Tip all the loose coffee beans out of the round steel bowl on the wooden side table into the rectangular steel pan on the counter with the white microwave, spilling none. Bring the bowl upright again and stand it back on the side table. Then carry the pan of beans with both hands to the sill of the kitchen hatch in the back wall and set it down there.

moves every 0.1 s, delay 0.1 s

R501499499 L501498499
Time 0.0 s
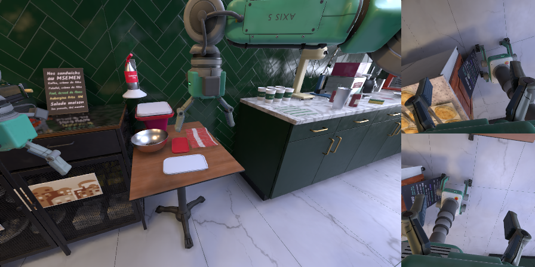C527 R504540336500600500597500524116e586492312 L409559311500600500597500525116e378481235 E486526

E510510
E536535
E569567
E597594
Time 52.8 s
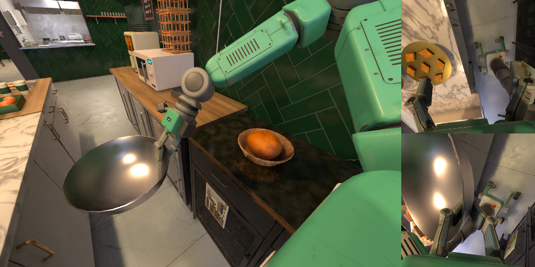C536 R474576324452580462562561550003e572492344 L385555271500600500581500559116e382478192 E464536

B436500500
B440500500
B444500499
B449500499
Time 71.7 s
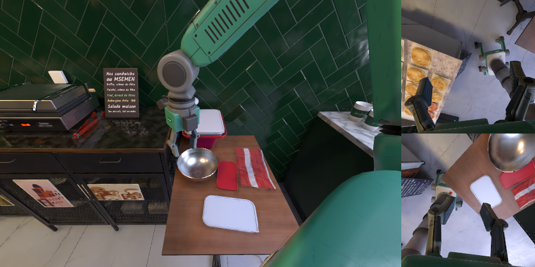C536 R489574331500600501581500559046e554467315 L385555271500600500581500559116e385478189 E464536

hold
R502499499
hold
hold
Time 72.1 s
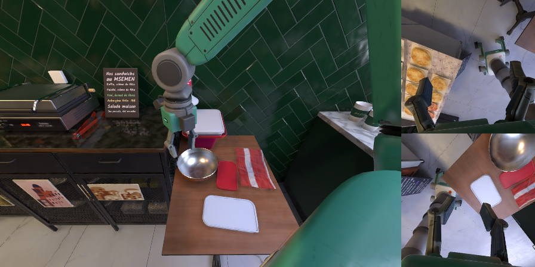C536 R489574331500600500580500560046e554466315 L385555271500600500581500559116e385478189 E464536

hold
R502499501
R503499501
hold
R502499500
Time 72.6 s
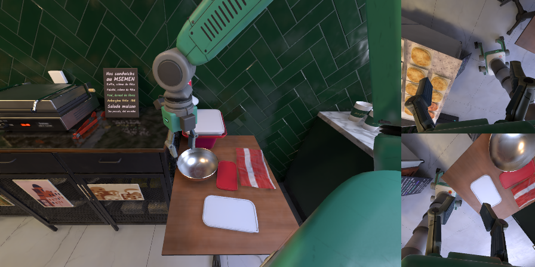C536 R489574331500600500580500560046e554466315 L385555271500600500581500559116e385478189 E464536

hold
hold
B504501503
B512503511
B520506519
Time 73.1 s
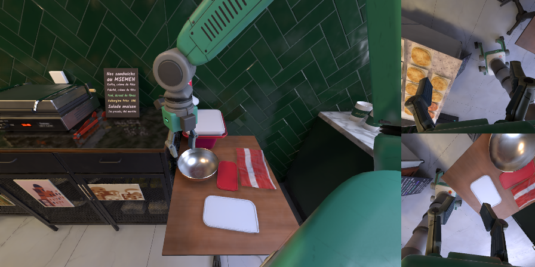C536 R489574331500600501580500560046e553467316 L385555271500600500581500559116e384478190 E464536

B520506518
B512503510
B511501507
B519502511
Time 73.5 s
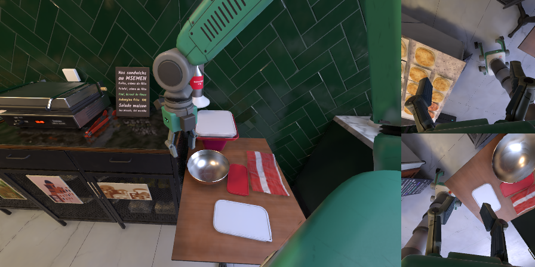C536 R489574331501600500580499559046e555466315 L385556271501600500581500559116e386478189 E464536

B532503518
R499502505499500500500 B543505524
B553507530
B561509534
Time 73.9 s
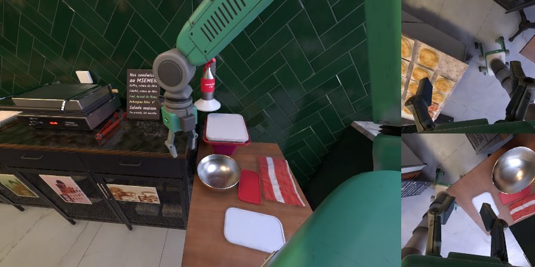C536 R489574331500600500580500560046e552467315 L384555271500600500581500559116e384478189 E464536

B567509537
B569509538
B567509537
B564509535
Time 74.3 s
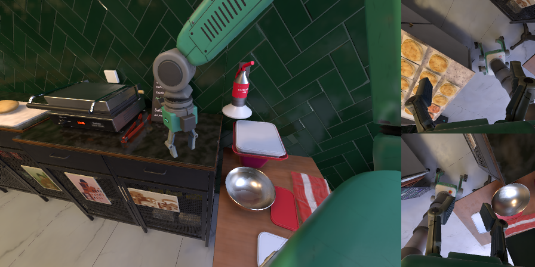C536 R489574331500600500580500560046e557467312 L385555271500600500581500559116e386478188 E464536

B558507533
B551506529
B540505523
B529504516
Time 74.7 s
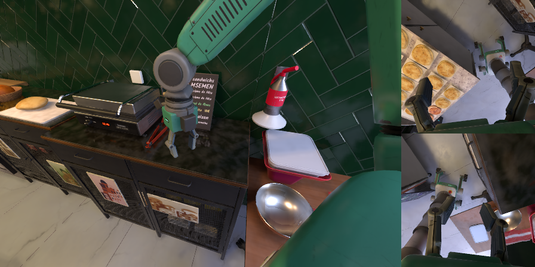C536 R489574331500600500580500560046e555466314 L385555271500600500581500559116e385477188 E464536

B515502509
B508500506
B512498512
B525496526
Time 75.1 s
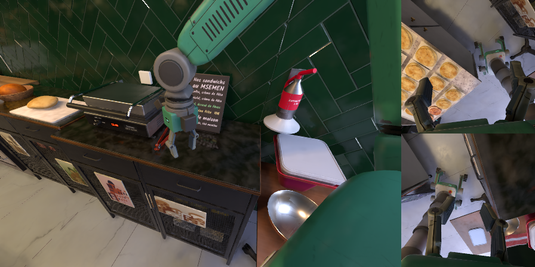C536 R489574331500600500580500560046e554467316 L385555271500600500581500559116e385478190 E464536

B539494540
B551494551
B560494559
B565494564
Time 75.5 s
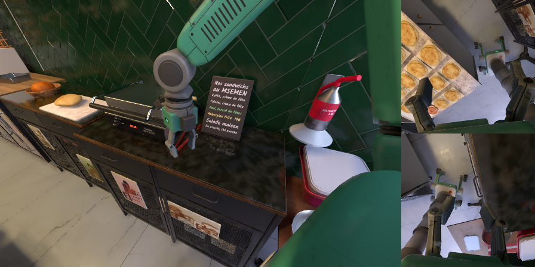C536 R489574331500600500580500560046e553467315 L384555271500600500581500559116e384478189 E464536

B566493566
B563494563
B558494558
B549495549
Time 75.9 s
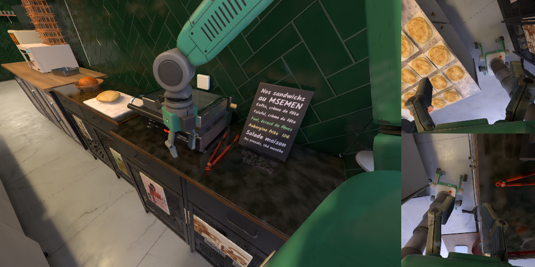C536 R489574331500600500580500560046e553467314 L385555271500600500581500559116e384478188 E464536

B537495538
B523497524
B511498511
B509500506
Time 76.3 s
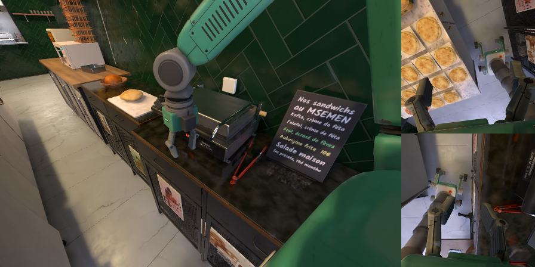C536 R490574330500600500580500560046e555466314 L385555271500600500581500559116e385477188 E464536

B519500511
B534501520
B548501527
B557502532
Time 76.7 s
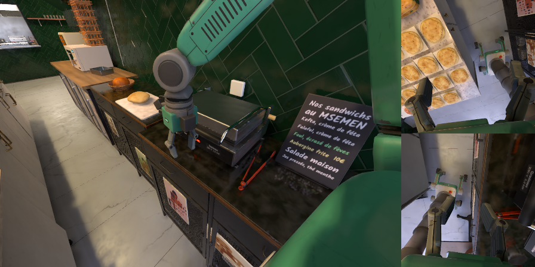C536 R489574331500600500580500560046e552467316 L384555272500600500581500559116e383478190 E464536

B563502536
B565502538
B564502537
B558502533
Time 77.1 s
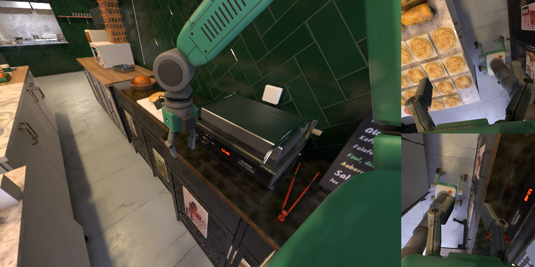C536 R489574331500600500580500560046e557467312 L385555271500600500581500559116e386478188 E464536

B549502528
B538501522
B524501514
B510500506
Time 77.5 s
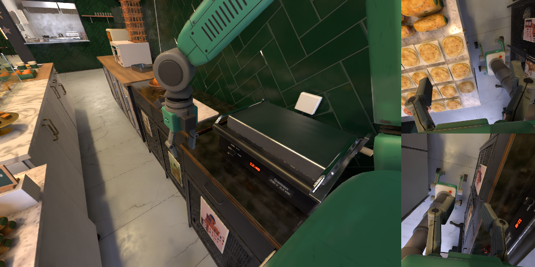C536 R490574330501600500580500560046e555466314 L385555271501600500581500559116e386477188 E464536

hold
hold
hold
hold
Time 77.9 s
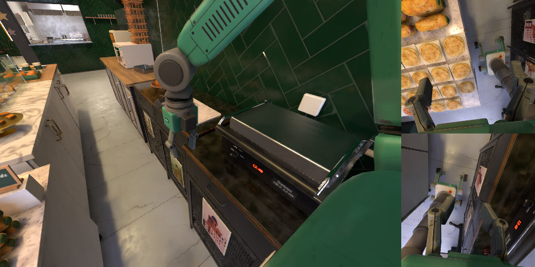C536 R489574331500600500580500560046e554467316 L385555271500600500581500559116e385478189 E464536

hold
hold
hold
hold
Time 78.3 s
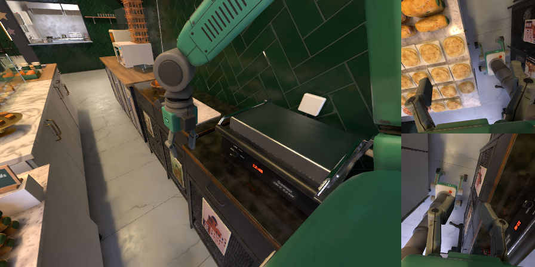C536 R489574331500600500580500560046e554467315 L385555271500600500581500559116e385478189 E464536

B503500500
B508500500
B514500500
B520500500
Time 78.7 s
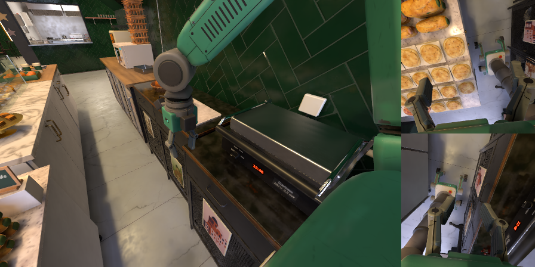C536 R489574331500600500580500560046e553467316 L385555271500600500581500559116e384478190 E464536

B526500500
B531500500
B536500500
B541500500
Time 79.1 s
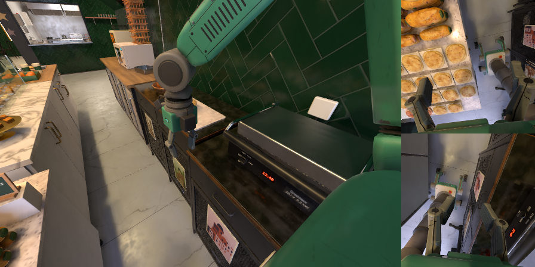C536 R489574331500600500580500560046e554467316 L385555271500600500581500559116e384478190 E464536

B547500500
B551500500
B556500501
B559500501
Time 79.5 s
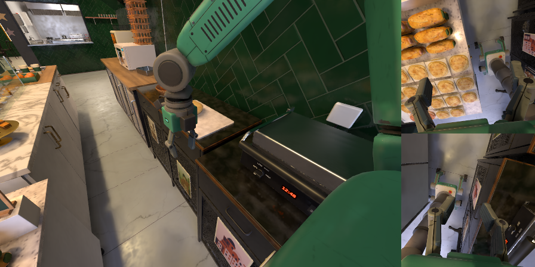C536 R489574331500600500580500560046e554467316 L385555271500600500581500559116e385478189 E464536

B563500500
B566500500
B570500500
B572500500
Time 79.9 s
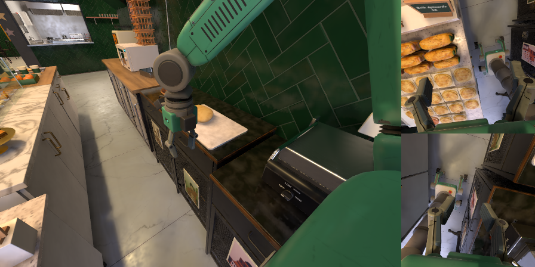C536 R489574331500600500580500560046e554467316 L385555271500600500581500559116e385478189 E464536

B574500500
B576500500
B578500500
B579500500
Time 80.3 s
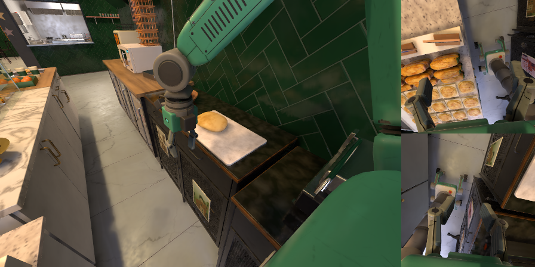C536 R489574331500600500580500560046e554467316 L385555271500600500581500559116e385478189 E464536

B578500501
B579500501
B579500500
B578500500
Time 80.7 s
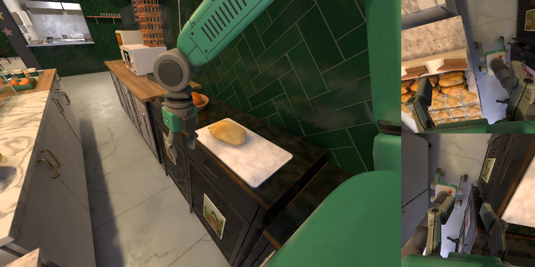C536 R489574331500600500580500560046e554467315 L385555271500600500581500559116e385478189 E464536

B577500500
B575500500
B573500500
B570500500
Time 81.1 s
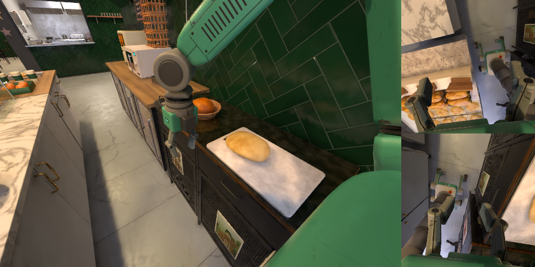C536 R489574331500600500580500560046e554467315 L385555271500600500581500559116e385478189 E464536

B568500500
B565500500
B561500500
B557500500
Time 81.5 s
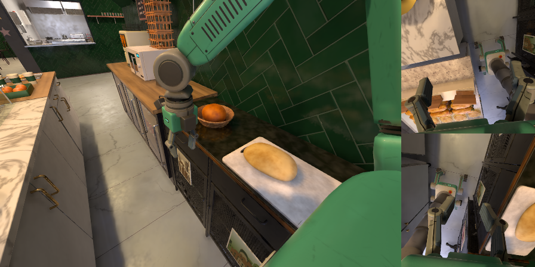C536 R489574331500600500580500560046e554467315 L385555271500600500581500559116e385478189 E464536

B553500501
B549500501
B544500500
B539500500
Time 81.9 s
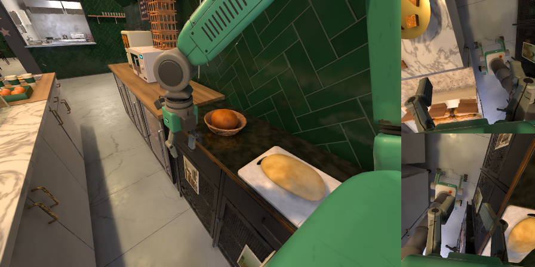C536 R489574331500600500580500560046e554467315 L385555271500600500581500559116e385478189 E464536

B534500500
B529500500
B523500500
B517500500
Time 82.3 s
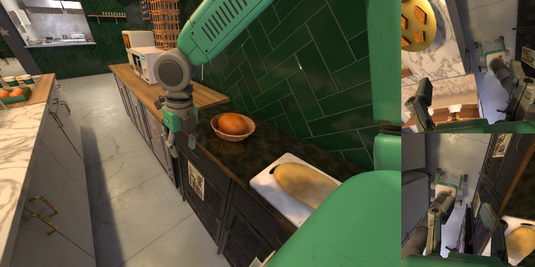C536 R489574331500600500580500560046e554467315 L385555271500600500581500559116e385478188 E464536

B511500500
B506500500
B503500500
B505500500
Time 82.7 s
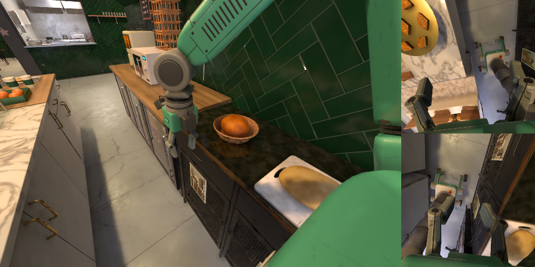C536 R489574331500600500580500560046e554467315 L385555271500600500581500559116e385478189 E464536

B511500500
B518500500
B524500500
B529500500
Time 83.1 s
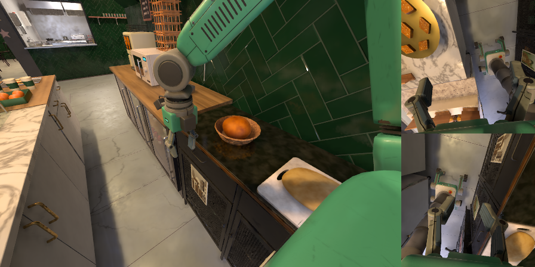C536 R489574331500600500580500560046e553467316 L385555271500600500581500559116e384478190 E464536

B535500500
B540500500
B545500500
B549500500
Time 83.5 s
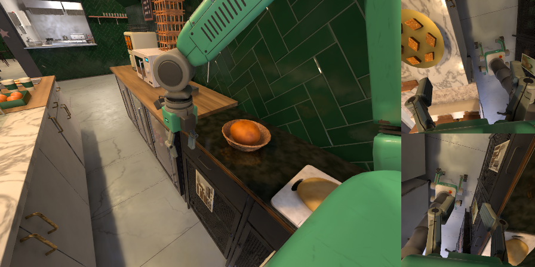C536 R489574331500600500580500560046e553467316 L385555271500600500581500559116e384478190 E464536

B554500500
B558500499
B562500499
B565500500
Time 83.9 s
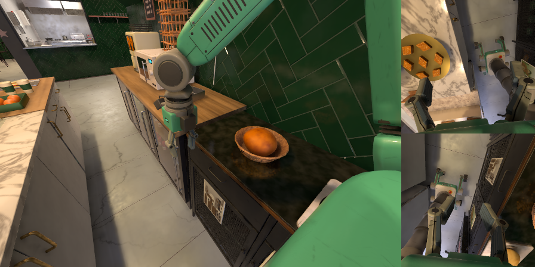C536 R489574331500600500580500560046e554467316 L385555271500600500581500559116e385478189 E464536

B568500500
B571500500
B573500500
B575501500
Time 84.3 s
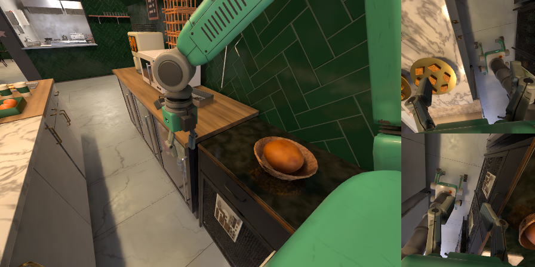C536 R489574331500600500580500560046e554467315 L385555271500600500581500559116e385478189 E464536

B577501500
B579500500
B579500500
B579500499
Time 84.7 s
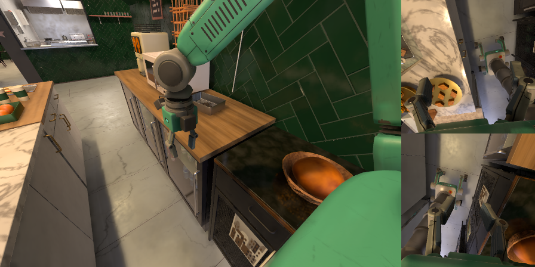C536 R489574331500600500580500560046e554467315 L385555271500600500581500559116e385478189 E464536

B579500499
B578500500
B577500500
B576500500
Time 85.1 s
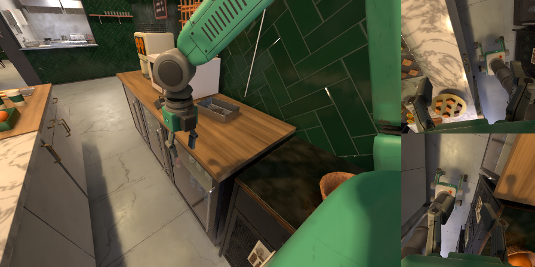C536 R489574331500600500580500560046e554467315 L385555271500600500581500559116e385478189 E464536

B574500500
B572500500
B569500500
B566500500
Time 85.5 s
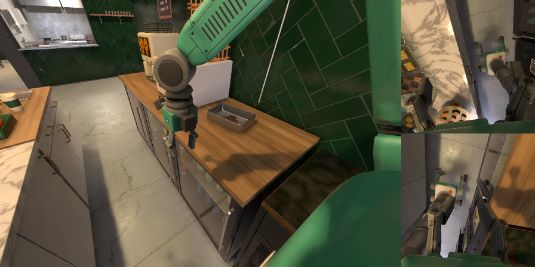C536 R489574331500600500580500560046e554467315 L385555271500600500581500559116e385478189 E464536

B562500499
B558500499
B554501500
B549501500
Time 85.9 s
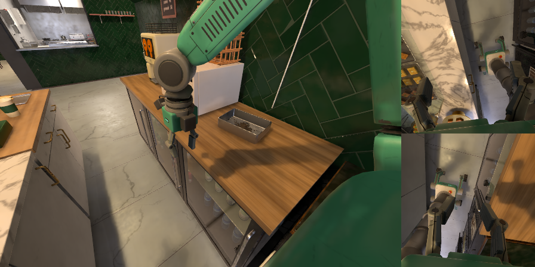C536 R489574331500600500580500560046e554467315 L385555271500600500581500559116e385478188 E464536

B545500500
B540500500
B535500500
B530500500
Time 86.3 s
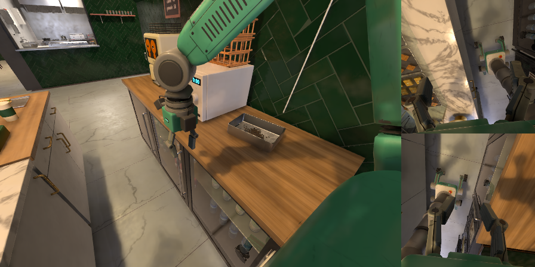C536 R489574331500600500580500560046e554467315 L385555271500600500581500559116e385478188 E464536

B524500500
B519500500
B513500500
B507500500
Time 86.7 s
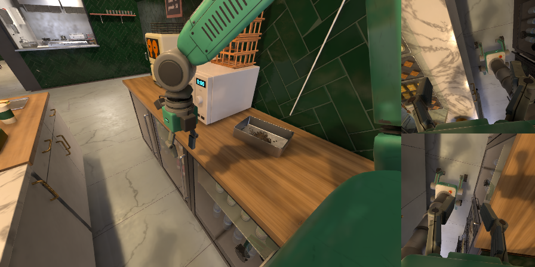C536 R489574331500600500580500560046e554467315 L385555271500600500581500559116e385478189 E464536

hold
hold
B501500499
B505501491
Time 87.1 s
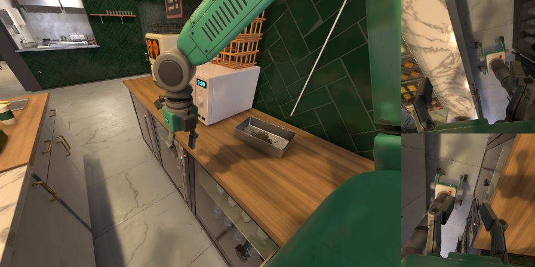C536 R489574331500600500580500560046e554467315 L385555271500600500581500559116e385478189 E464536

B513502477
B522503461
B531503446
B537503435
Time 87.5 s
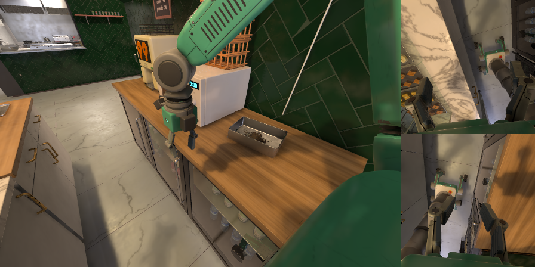C536 R489574331500600500580500560046e553467316 L385555271500600500581500559116e386478187 E464536

B541503429
B541504427
B540504430
B536503437
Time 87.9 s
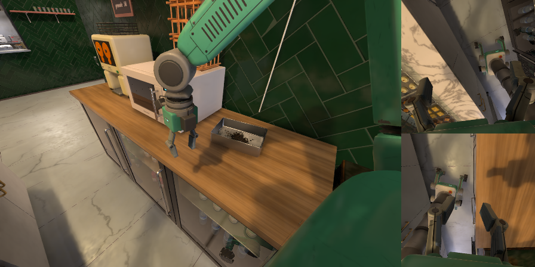C536 R489574331500600500580500560046e555467315 L385555271500600500581500559116e385478189 E464536

B529503448
B520502463
B511501480
hold
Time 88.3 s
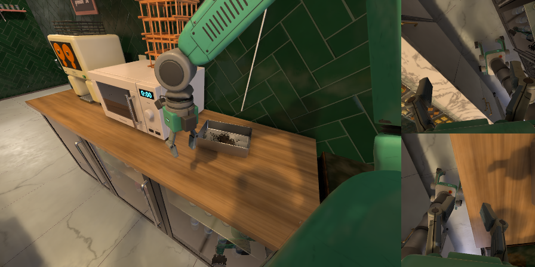C536 R490574331500600500580500560046e555466314 L385555271500600499581500559116e386477188 E464536

hold
hold
hold
hold
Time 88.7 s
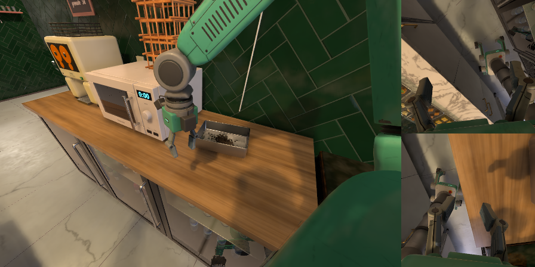C536 R489574331500600500580500560046e554467315 L385555271500600500581500559116e385478189 E464536

hold
hold
R503499500
R507499503500502500500
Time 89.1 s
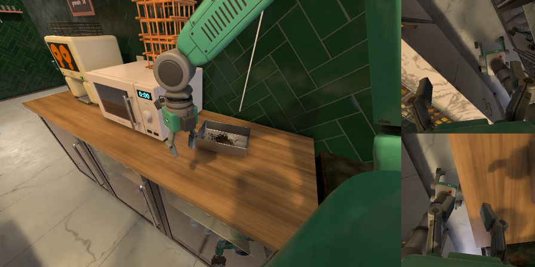C536 R489574331500600500580500560046e554467315 L385555271500600500581500559116e385478189 E464536

R512500508500505500500
R522501516500509500500
R532503523500513500500
R541503530500517500500
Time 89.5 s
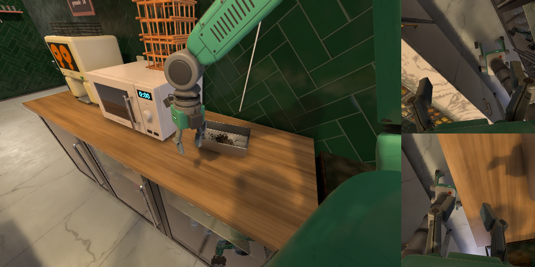C536 R497575337500600500587500550046e559467316 L385555271500600500581500559116e385478189 E464536

R546504534500519500500e528504506
R548504535501520500500e528505507
R549505536501520500500
R549504536501520500500
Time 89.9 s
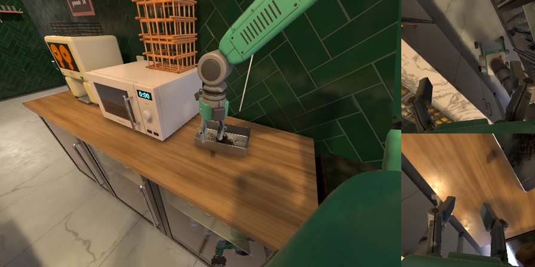C536 R515577351500600500597501524046e571468318 L385555271500600500581500559116e385478189 E464536

R548504536500520500500
R548504535500520499500
R548504535501520499500e518509507
R548504536501520499500e518510507
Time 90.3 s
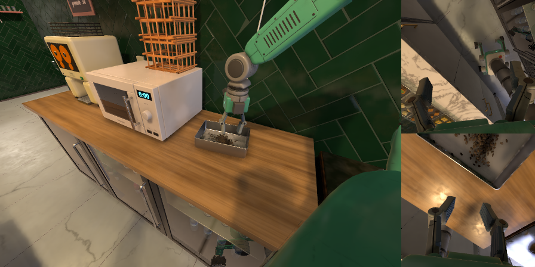C536 R534580366499600499600501496046e581471319 L385555271500600500581500559116e384478189 E464536

R547504535501520499500e515512509
R544509532501519499500
R537514528501516499500
R528519521501512499500
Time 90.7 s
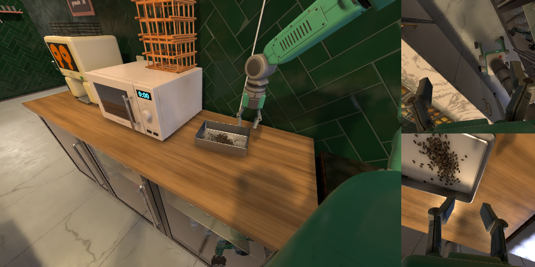C536 R552584379500600500595500470046e586476323 L385555271500600500581500559116e384478189 E464536

R519521514501508500500
R509519506501504500500
R503515501
R500507499
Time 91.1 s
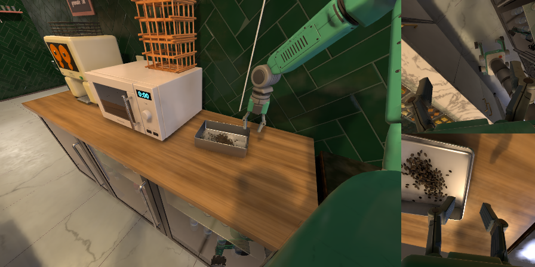C536 R557592383499600500593500463046e586480328 L385555271500600500581500559116e384478189 E464536

R499501498
hold
hold
hold
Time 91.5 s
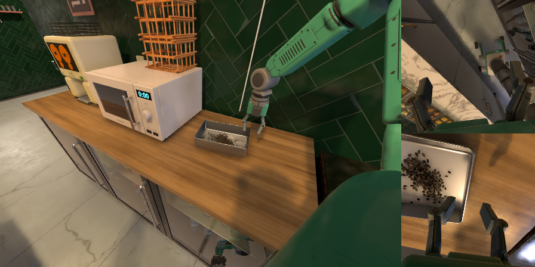C536 R557593383500600500593500463046e586480328 L385555271500600500581500559116e384478189 E464536

hold
R499498498
R498498497
hold
hold
R500498498
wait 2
R500501498
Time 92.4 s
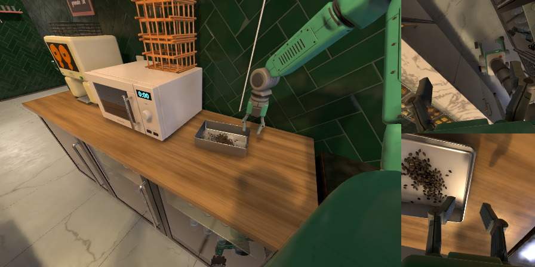C536 R556593383500600500593500463046e585480328 L385555271500600500581500559116e384478189 E464536

R500506499e500507507
R500513499500499500500e499510511
R499518500e496512514
R499523500500498500500e493514516
